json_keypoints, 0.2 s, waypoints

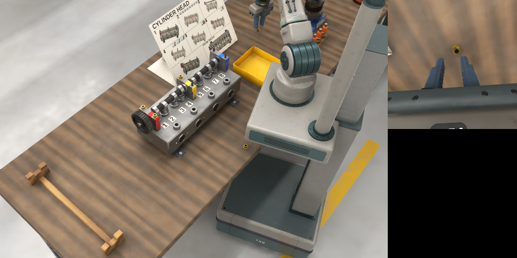R 308 -496 49, -1 1 -100, -55 -84 -1, 27. Base. Camera 25 1101 1312, 22 -57 -80, -93 -36 0
{"arm": {"points": [308.3, -497.1, 168.5, 320.4, -476.2, 48.7, 294.7, -515.4, 48.4]}, "base": [0.0, 0.0, 0.000]}

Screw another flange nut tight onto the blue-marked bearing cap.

{"arm": {"points": [308.7, -496.2, 164.8, 321.0, -475.8, 44.8, 295.2, -514.9, 44.7]}, "base": [0.1, 0.0, 0.000]}
